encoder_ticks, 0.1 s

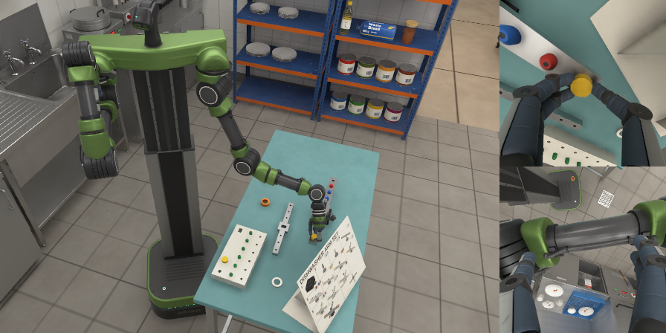R joints -4 81 128 -3 110 2, 253 -202 1658, 0 0 -100, 100 0 0, 126, tips 0 -75 146, 12 74 147, -12 74 147. L joints 58 18 67 35 -67 113, 408 637 950, -2 0 -100, 100 1 -2, 20, tips 0 19 144, 12 -19 146, -12 -17 146. Torso joints 844. Base. Camera 1488 93 2451, -72 15 -68, 17 98 3
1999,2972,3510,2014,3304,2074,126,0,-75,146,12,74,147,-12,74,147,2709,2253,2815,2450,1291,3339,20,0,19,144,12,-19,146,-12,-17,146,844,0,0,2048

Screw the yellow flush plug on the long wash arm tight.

1997,2972,3510,2014,3304,2075,126,0,-75,146,12,74,147,-12,74,147,2726,2350,2666,2498,1053,2943,5,0,4,138,12,-5,142,-12,-5,141,844,0,0,2048
